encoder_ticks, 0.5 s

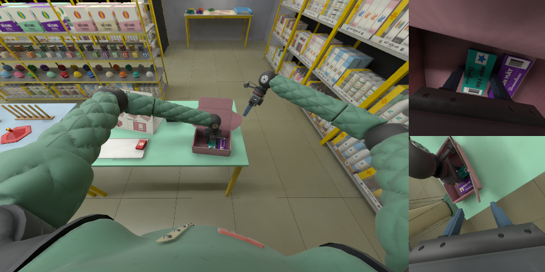R joints 68 42 -74 90 97 -85 -25, 814 -181 235, -21 35 -91, 90 -29 -32, 61. L joints 77 24 -111 93 74 -65 74, 722 11 18, -1 0 -100, -1 -100 0, 60. Torso joints 817. Base. Head 6 50. Camera 144 6 791, 63 7 -77, 10 -99 0
2821,2529,1209,3069,3151,1082,1760,61,2919,2327,784,3111,2895,1313,2891,60,817,0,0,2048,2115,2616

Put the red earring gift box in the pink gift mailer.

2820,2529,1209,3069,3151,1082,1760,61,2959,2343,796,3155,2922,1284,2900,60,818,0,0,2048,2115,2616
